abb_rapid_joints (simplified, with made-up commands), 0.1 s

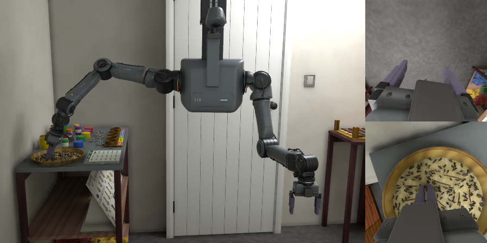R joints 43 109 -94 79 -35 3 157, 132 -845 871, 2 -34 -94, -100 -7 0, 9. L joints 15 5 14 84 7 -99 -22, 503 382 762, 0 0 -100, 0 -100 0, 94. Torso joints 418. Base. Camera 2040 -65 1439, -98 -4 -19, -4 100 1
T_ROB_R: MoveAbsJ [43.3,109.1,-93.8,79.4,-35.2,3.4,156.9], v10, fine, tool0;
T_ROB_R: g_MoveTo 9.0;
T_ROB_L: MoveAbsJ [14.8,5.0,13.7,83.7,7.4,-99.4,-21.8], v10, fine, tool0;
T_ROB_L: g_MoveTo 94.0;
Set_torso [418.4];
Set_base [0.0,0.0,0.0];

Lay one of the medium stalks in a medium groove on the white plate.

T_ROB_R: MoveAbsJ [43.3,109.1,-93.9,79.4,-35.1,3.4,156.9], v10, fine, tool0;
T_ROB_R: g_MoveTo 0.0;
